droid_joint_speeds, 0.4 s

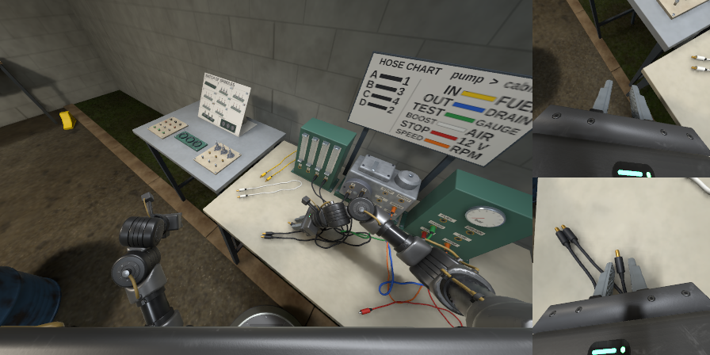R joints 28 32 -44 99 -60 -32 51, 490 -128 22, 27 51 -82, 88 -47 0, 25. L joints -1 -10 26 134 -31 -90 11, 452 343 140, 61 18 -77, 18 -98 -8, 31. Torso joints 874. Base. Head 0 48. Camera 129 0 718, 67 0 -74, 0 -100 0

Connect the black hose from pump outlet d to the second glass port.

[-0.01, -0.01, -0.01, -0.03, 0.03, 0.00, -0.04, 0.77, 0.00, 0.00, 0.00, 0.00, 0.00, 0.00, 0.00, 0.72, 0.000, 0.000, 0.000, 0.000, 0.00, 0.00]
